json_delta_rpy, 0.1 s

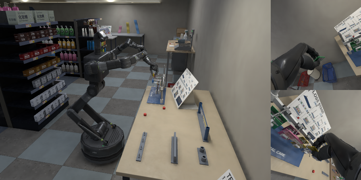R 586 10 243, 8 -43 -90, 99 -2 10, 6, tips 16 35 124, 24 56 125, 6 57 125, -10 43 56, -22 42 51. L 426 377 352, 42 7 -91, -89 -16 -42, 6, tips 15 -35 125, 24 -56 126, 6 -57 125, -10 -43 56, -22 -42 51. Base. Camera 733 -1732 827, -17 90 -40, 98 19 1

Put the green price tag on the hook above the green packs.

{"right": {"position": {"x": 0.2, "y": 0.1, "z": -1.0}, "rotation": {"roll": 0.1, "pitch": 0.5, "yaw": 0.0}, "grip": 0.00}, "left": {"grip": 0.00}}
